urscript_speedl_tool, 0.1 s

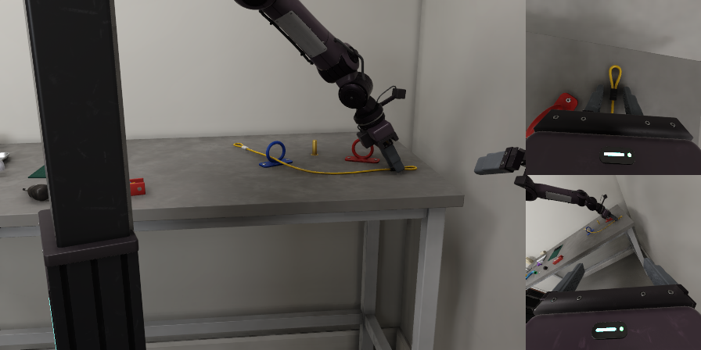R 315 228 653, -9 34 94, 92 40 -6, 110. L 309 404 1321, 49 87 8, 16 0 -99, 36. Base. Camera 421, 0 31 95, 100 1 0

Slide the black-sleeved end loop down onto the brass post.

speedl(in_tool([0.000, 0.000, 0.000, 0.00, 0.00, 0.00]), a=5) # right
rq_move(0) # right
speedl(in_tool([0.000, -0.004, 0.007, 0.00, 0.00, 0.00]), a=5) # left
rq_move(172) # left
set_base([0.000, 0.000, 0.00])
